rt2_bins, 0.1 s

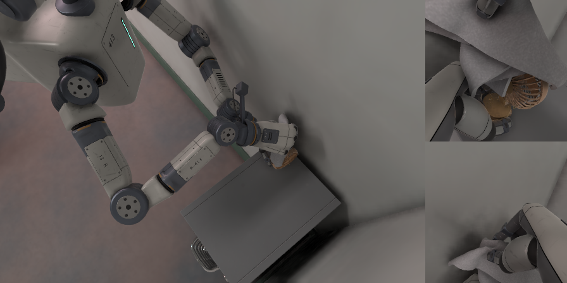R 554 -126 157, 36 46 -81, 93 -25 27, 0, tips 12 38 125, 16 55 126, 6 45 63, -11 43 56, -22 42 51. L 548 -165 15, 34 -69 -63, -92 -39 -7, 21, tips 17 -22 124, 15 -72 125, 6 -45 63, -10 -43 56, -22 -41 51. Camera 440 -467 855, -12 38 -92, 99 13 -7

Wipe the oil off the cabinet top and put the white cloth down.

0 128 128 128 128 128 128 255 128 128 128 128 128 128 128 128 128 128 128 128 128 128 128 128 128 128 128 128 128 238 128 128 128 128 128 128 128 128 128 128 128 128 128 128 128
